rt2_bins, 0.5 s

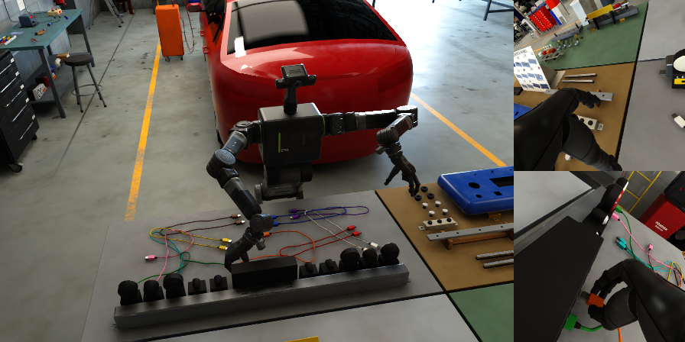R 613 -339 46, 13 0 -99, -1 -100 0, 13, tips 15 30 124, 23 58 125, 6 58 124, -11 43 56, -22 42 51. L 441 370 215, 8 -11 -99, -77 -64 0, 96, tips 15 12 123, 24 -105 124, 6 -106 125, -10 -40 66, -21 -39 60. Base. Camera 1669 -391 1191, -83 11 -55, 15 99 -3

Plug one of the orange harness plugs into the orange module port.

0 141 127 127 129 129 131 255 128 128 128 128 128 128 128 128 128 128 128 128 128 128 128 128 128 128 128 128 128 0 128 128 128 128 128 128 128 128 128 128 128 128 128 128 128 128 128 128
